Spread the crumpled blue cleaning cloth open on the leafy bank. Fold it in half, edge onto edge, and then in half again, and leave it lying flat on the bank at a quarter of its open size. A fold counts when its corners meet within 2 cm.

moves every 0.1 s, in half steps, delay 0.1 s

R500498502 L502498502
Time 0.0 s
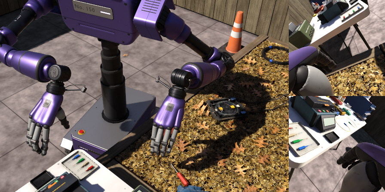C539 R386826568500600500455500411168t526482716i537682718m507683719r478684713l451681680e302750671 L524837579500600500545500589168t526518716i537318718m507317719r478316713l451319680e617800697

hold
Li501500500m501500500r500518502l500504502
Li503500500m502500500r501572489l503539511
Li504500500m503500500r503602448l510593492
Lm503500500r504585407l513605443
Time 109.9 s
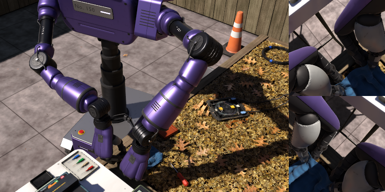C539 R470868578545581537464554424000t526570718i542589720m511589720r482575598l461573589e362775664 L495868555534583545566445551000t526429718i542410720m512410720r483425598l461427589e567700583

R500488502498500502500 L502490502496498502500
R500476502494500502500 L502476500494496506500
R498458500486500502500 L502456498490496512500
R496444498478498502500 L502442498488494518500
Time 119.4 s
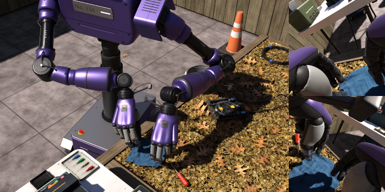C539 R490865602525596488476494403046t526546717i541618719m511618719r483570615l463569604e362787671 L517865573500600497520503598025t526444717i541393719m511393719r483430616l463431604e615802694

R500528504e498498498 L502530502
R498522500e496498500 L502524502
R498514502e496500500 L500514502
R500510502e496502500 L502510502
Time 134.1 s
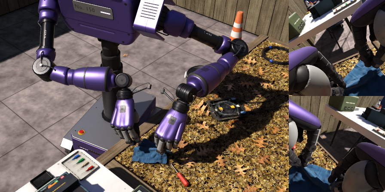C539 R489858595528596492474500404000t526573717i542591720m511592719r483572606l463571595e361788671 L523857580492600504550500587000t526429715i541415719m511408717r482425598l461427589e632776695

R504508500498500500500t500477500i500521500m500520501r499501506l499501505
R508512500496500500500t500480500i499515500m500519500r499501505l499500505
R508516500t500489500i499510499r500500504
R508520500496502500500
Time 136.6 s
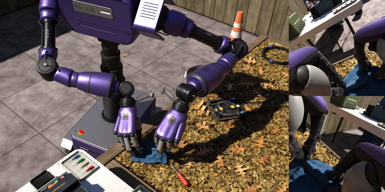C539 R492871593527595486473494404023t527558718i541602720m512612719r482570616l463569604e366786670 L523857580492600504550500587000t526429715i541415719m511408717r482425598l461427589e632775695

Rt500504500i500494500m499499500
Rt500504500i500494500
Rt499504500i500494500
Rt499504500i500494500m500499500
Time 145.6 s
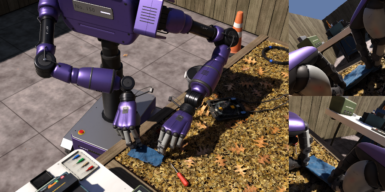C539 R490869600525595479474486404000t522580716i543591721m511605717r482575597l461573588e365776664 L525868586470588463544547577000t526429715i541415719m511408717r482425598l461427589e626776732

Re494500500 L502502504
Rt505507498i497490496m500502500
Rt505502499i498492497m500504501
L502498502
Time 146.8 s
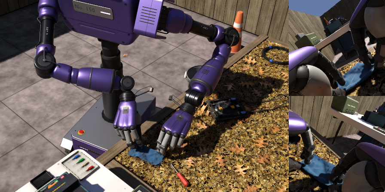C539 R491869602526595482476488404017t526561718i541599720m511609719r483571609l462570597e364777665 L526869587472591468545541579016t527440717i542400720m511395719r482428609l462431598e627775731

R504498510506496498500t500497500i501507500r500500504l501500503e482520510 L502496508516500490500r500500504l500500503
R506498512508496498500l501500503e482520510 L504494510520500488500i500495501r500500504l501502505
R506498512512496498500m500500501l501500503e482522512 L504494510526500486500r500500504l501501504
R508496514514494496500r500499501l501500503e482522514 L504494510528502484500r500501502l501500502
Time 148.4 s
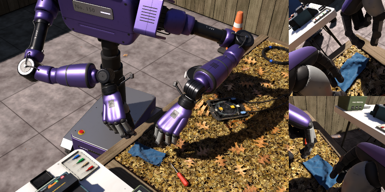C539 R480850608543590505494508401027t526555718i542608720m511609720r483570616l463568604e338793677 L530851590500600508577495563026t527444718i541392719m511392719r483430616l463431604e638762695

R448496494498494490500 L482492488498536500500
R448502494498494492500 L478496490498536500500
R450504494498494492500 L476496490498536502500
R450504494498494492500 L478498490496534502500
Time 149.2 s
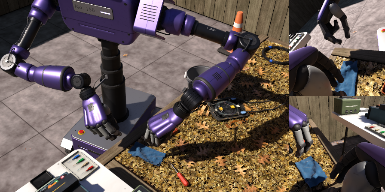C539 R459850605552585506505504400027t526555718i542608720m511609720r483570616l463568604e310792687 L521849585503600504599497512026t527444718i541392719m511392719r483430616l463431604e638749666

R452504496500494492500 L478498492496536504500e474426388
R450504494498494492500 L478496492498534504500e468418386
R452504494498494492500 L478496494498532504500e460406382
R454504494498494492500 L480496494498532504500
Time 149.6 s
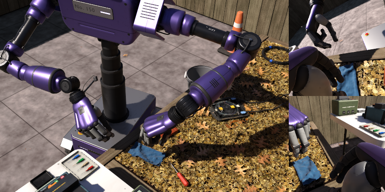C539 R448851604557582507510502400027t526555718i542608720m511609720r483570616l463568604e298790693 L515850583502600502599498484026t527444718i541392719m511392719r483430616l463431604e634739648

R456504494498496494500 L484496496498530504500
R460504496500496496500 L486496492498526504500e438396392
R472502498500498496500 L490496494498518504500e438408408
R482500498500498498500 L494496498498512502500e450432430
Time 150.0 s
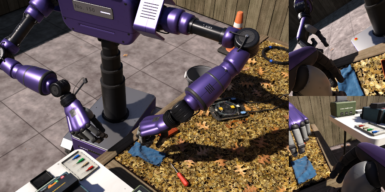C539 R439852602561579508514500401027t526555718i542608720m511609720r483570616l463568604e289786699 L511850581500600501592500462026t527444718i541392719m511392719r483430616l463431604e624719627

R494502504 L500498500
R500498502500500500500 L504498502
L504494502500500502500
L504494504
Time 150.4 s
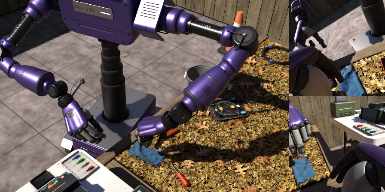C539 R438852602561579509514500401027t526555718i542608720m511609720r483570616l463568604e287785699 L510850580500600500591500459026t527444718i541392719m511392719r483430616l463431604e622717625

hold
hold
hold
L506494506
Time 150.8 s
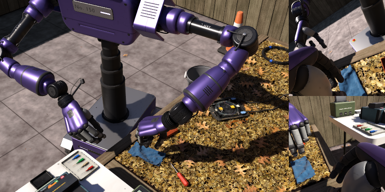C539 R438852602561579509514500401027t526555718i542608720m511609720r483570616l463568604e287785699 L510850580500600500591501459026t527444718i541392719m511392719r483430616l463431604e622717625

R502500504 L508494506
hold
hold
L504494504
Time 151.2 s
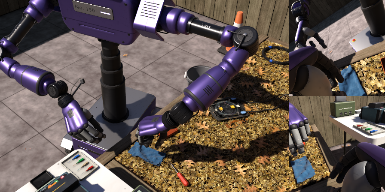C539 R438852602561579509514500401027t526555718i542608720m511609720r483570616l463568604e287786699 L510850581499600500591501459026t527444718i541392719m511392719r483430616l463431604e623718626

hold
L502496506500500498500t500507500i500493500m500493500
L494500508498498496500t500510500i500491500m500491500
L482502512496496490500t500508500i500492500
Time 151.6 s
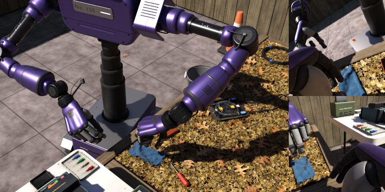C539 R438852602561579509514500401027t526555718i542608720m511609720r483570616l463568604e287786699 L509850581501600500592499460038t526450718i541386719m511386719r483430616l463431604e622716624

L466508518492494484500
L452510524490494480500m500499500e404412402
L446512526490494480500e394424402
L446512526490494484500e392444412
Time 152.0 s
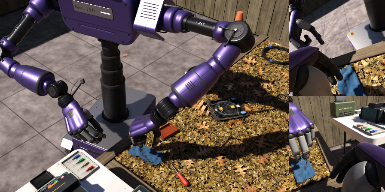C539 R438852602561579509514500401027t526555718i542608720m511609720r483570616l463568604e288786699 L503853584515599496592484464044t526453718i541383719m511383719r483430616l463431604e610703612

L446512528490494486500e394462422
L444512528490494486500e392478428
L442514528490494486500e390494432
L444520526492494486500e396512438
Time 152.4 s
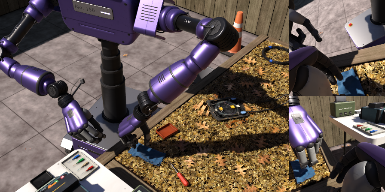C539 R438852602561579509514500401027t526555718i542608720m511609720r483570616l463568604e288786699 L491856588534593491589464472045t526454718i541383719m511383719r483430616l463431604e578688591

L446524526492494488500e390520442
L456528522494496492500e406524454
L468530516496500496500
L482532512498500500500
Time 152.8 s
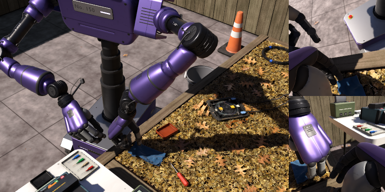C539 R438852602561579509514500401027t526555718i542608720m511609720r483570616l463568604e288785699 L483861592545589489586454477045t526454718i541383719m511383719r483430616l463431604e560689583

L490526506
R502498504 L496518508498500504500
L498510504
hold
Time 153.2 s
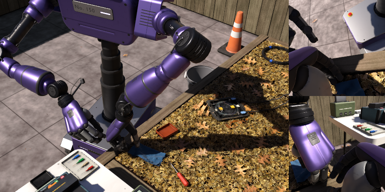C539 R438852602561579509514500401027t526555718i542608720m511609720r483570616l463568604e287786699 L481867593546588488585452478045t526454718i541383719m511383719r483430616l463431604e553694579

L500500502
hold
hold
hold
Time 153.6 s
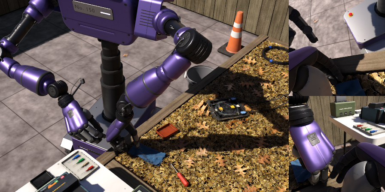C539 R438852602561579509514500401027t526555718i542608720m511609720r483570616l463568604e287786699 L481867593545588488586453478045t526454718i541383719m511383719r483430616l463431604e554694579

hold
L500500502
L500502502
hold
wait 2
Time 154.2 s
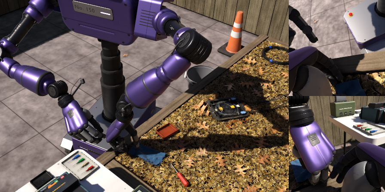C539 R438852603561579509514500401027t526555718i542608720m511609720r483570616l463568604e287786699 L480868593545589488586453478045t526454718i541383719m511383719r483430616l463431604e554695579

L504500502
L508502500
L514502498
L516502496
L518500496
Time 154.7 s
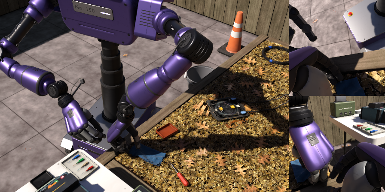C539 R438852602561579509514500401027t526555718i542608720m511609720r483570616l463568604e287786699 L482868592545589488586454478045t526454718i541383719m511383719r483430616l463431604e555695580

L520500498
L522498498500500498500
L520498498
L514498498
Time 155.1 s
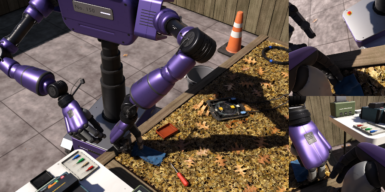C539 R438852603561579509514500401027t526555718i542608720m511609720r483570616l463568604e287786699 L486868591545589488586454477045t526454718i541383719m511383719r483430616l463431604e559694581

L512498500500500500500
L508488500502500506500
L504476498504500514500
L504468494504500520500
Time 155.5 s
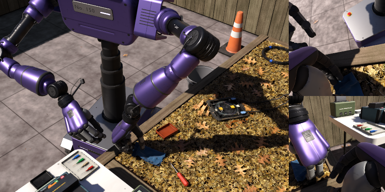C539 R438852602561579509514500401027t526555718i542608720m511609720r483570616l463568604e287786699 L487866590540591489588459476045t526454718i541383719m511383719r483430616l463431604e567693584

L510470492506500524500
L516478486506500526500e578520536
L520488480506500526500e580540538
L522494476506498526500e582556542
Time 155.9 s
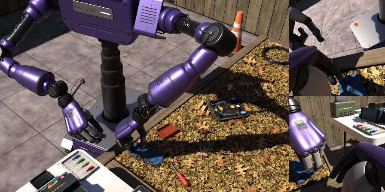C539 R438852603561579509514500401027t526555718i542608720m511609720r483570616l463568604e287786699 L488861588522597492594476474045t526454718i541383719m511383719r483430616l463431604e583694592

L524496478506498524500e584570548
L522496480504498522500e570576546
L518496484504498520500e544560532
L514498486502498514500
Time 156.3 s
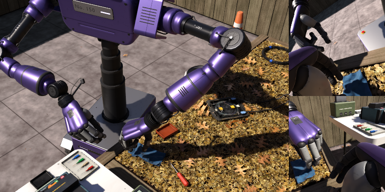C539 R438852603561579509514500401027t526555718i542608720m511609720r483570616l463568604e288785699 L491860583503600495596496474045t526454718i541383719m511383719r483430616l463431604e606708606

L508498492
hold
hold
L502496502
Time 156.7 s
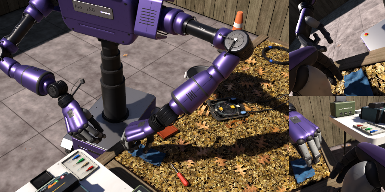C539 R438852603561579509514500401027t526555718i542608720m511609720r483570616l463568604e288785699 L492861581498600496597501474045t526454718i541383719m511383719r483430616l463431604e611714611

hold
L502496502500500500500
L502496502
L504496502
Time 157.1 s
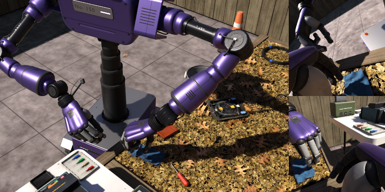C539 R438852603561579509514500401027t526555718i542608720m511609720r483570616l463568604e288785699 L492860581499600496597500474045t526454718i541383719m511383719r483430616l463431604e611713611

L504496502
hold
hold
L502500502500496500500
L500504500498490498500e468480470
